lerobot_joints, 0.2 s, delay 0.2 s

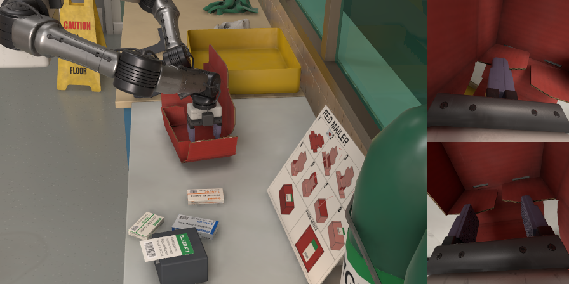R joints 82 38 -110 93 82 -66 -42, 530 -204 888, -1 0 -100, 98 18 -1, 67. L joints 77 18 -108 97 50 -73 12, 526 33 883, 39 7 -92, -90 -17 -39, 0. Torso joints 394. Camera 413 -1868 1827, 8 86 -50, 100 -8 1
{"right_j1.pos": 82.4, "right_j2.pos": 37.6, "right_j3.pos": -110.4, "right_j4.pos": 93.3, "right_j5.pos": 82.3, "right_j6.pos": -65.8, "right_j7.pos": -42.3, "right_grip.pos": 71, "left_j1.pos": 76.9, "left_j2.pos": 17.7, "left_j3.pos": -107.9, "left_j4.pos": 96.6, "left_j5.pos": 50.1, "left_j6.pos": -73.2, "left_j7.pos": 12.2, "left_grip.pos": 0, "t1.pos": 393.7}

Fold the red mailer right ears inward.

{"right_j1.pos": 80.9, "right_j2.pos": 35.0, "right_j3.pos": -110.0, "right_j4.pos": 89.6, "right_j5.pos": 82.0, "right_j6.pos": -65.0, "right_j7.pos": -42.9, "right_grip.pos": 71, "left_j1.pos": 76.3, "left_j2.pos": 17.6, "left_j3.pos": -108.3, "left_j4.pos": 96.4, "left_j5.pos": 50.0, "left_j6.pos": -73.3, "left_j7.pos": 12.5, "left_grip.pos": 1, "t1.pos": 392.9}
